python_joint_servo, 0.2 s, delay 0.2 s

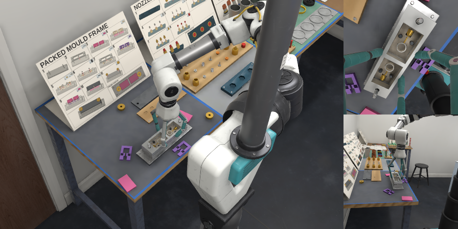R joints 77 52 -107 109 -109 67 63, 398 -188 847, 1 0 -100, -100 0 -1, 64, tips 0 -45 200, 30 19 199, -30 18 199. Torso joints 468. Base. Camera -283 517 2182, 43 -46 -78, -72 -69 1
arm.servo_j([1.342, 0.904, -1.872, 1.908, -1.906, 1.171, 1.095])
arm.gripper.move(0.064)
arm.move_thumb(0.000, -0.045, 0.200)
arm.move_index(0.030, 0.019, 0.199)
arm.move_middle(-0.030, 0.018, 0.199)
torso.move(0.468)
base.move(0.000, 0.000, 0.000)

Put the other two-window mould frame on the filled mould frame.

arm.servo_j([1.335, 0.903, -1.874, 1.902, -1.914, 1.163, 1.096])
arm.gripper.move(0.049)
arm.move_thumb(0.000, -0.030, 0.198)
arm.move_index(0.028, 0.009, 0.198)
arm.move_middle(-0.027, 0.008, 0.198)
